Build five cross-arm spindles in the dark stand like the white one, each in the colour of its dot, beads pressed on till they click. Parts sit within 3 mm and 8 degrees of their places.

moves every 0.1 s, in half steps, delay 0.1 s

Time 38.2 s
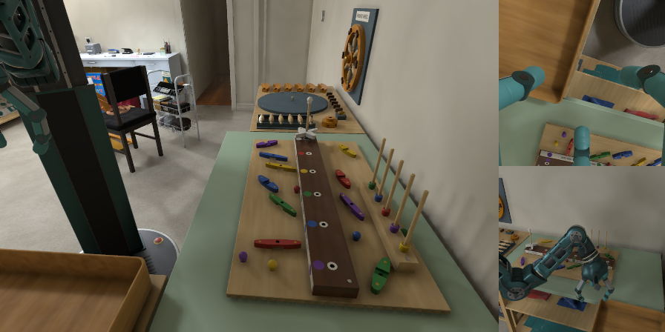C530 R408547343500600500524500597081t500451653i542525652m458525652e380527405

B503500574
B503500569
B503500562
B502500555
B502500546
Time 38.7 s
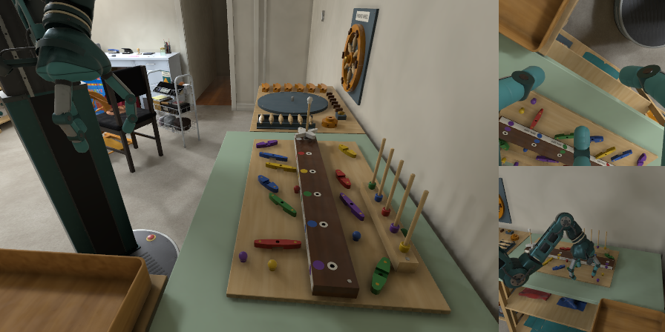C530 R435547360500600500499500600081t500451653i542525652m458525652e393527413

R498500498 B502500537
B502500527
B501500518
R498500498 B500500509
B504500508
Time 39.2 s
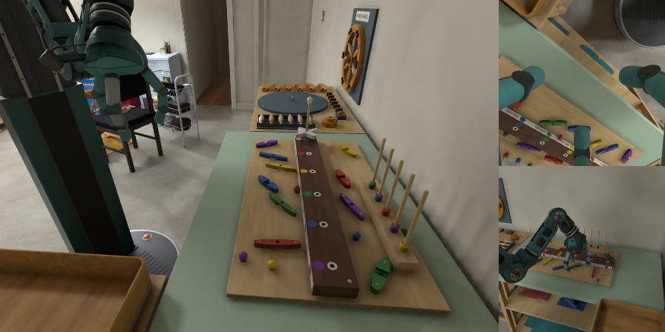C530 R445547369500600500488500599081t500451653i542525652m458525652e399527418

B513500518
B525501534
R509504498 B535501549
B543502560
B549503569
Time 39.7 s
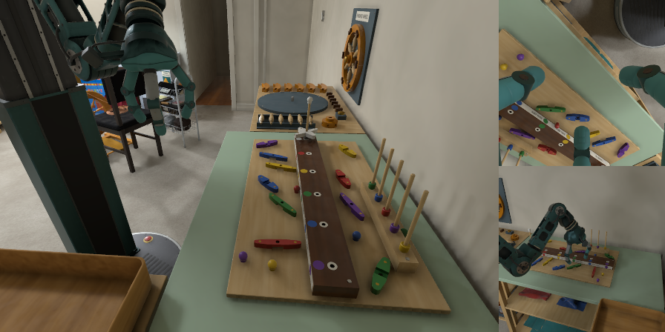C530 R462547373501600500478500597081t500451653i542525652m458525652e409527418

R506502502 B553504576
B555504576
B553504574
B550503569
B544503562
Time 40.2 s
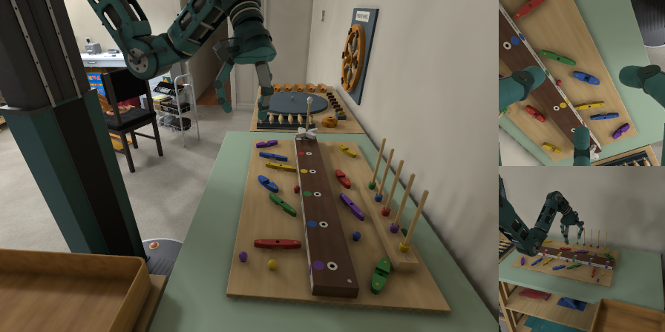C530 R504548393500600500452500588081t500451653i542525652m458525652e440527421

B537502551
B528501539
R493496500 B518501523
B507500510
R493496496
